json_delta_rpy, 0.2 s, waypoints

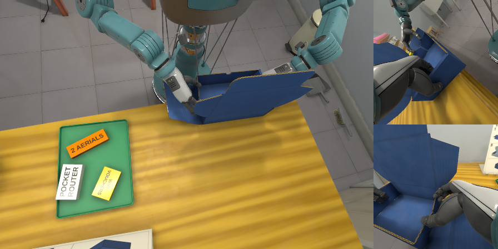R 461 -129 895, 1 71 -70, 100 -6 -5, 62, tips 21 10 125, 23 86 125, 4 88 125. L 473 123 861, 22 -2 -98, 6 100 -1, 15, tips 15 -40 122, 21 -70 125, 4 -69 124. Base. Camera 719 -303 1449, -28 19 -94, 23 97 12

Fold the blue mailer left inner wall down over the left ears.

{"right": {"position": {"x": 0.1, "y": -3.2, "z": -5.6}, "rotation": {"roll": -0.7, "pitch": 0.5, "yaw": -0.1}, "grip": 0.68, "thumb": {"thumb_x": -6.1, "thumb_y": -2.8, "thumb_z": -0.2}, "index": {"index_x": -2.0, "index_y": 1.3, "index_z": 0.3}, "middle": {"middle_x": 0.0, "middle_y": -0.4, "middle_z": 0.3}}, "left": {"position": {"x": 1.8, "y": 4.5, "z": -0.1}, "rotation": {"roll": 0.7, "pitch": 5.1, "yaw": 0.5}, "grip": 0.00, "thumb": {"thumb_x": 2.0, "thumb_y": -18.0, "thumb_z": -8.0}, "index": {"index_x": -0.7, "index_y": 21.5, "index_z": -7.2}, "middle": {"middle_x": 0.6, "middle_y": 13.9, "middle_z": -5.9}}, "base": {"forward": 0.0, "left": -0.1, "turn_left": 0.0}}
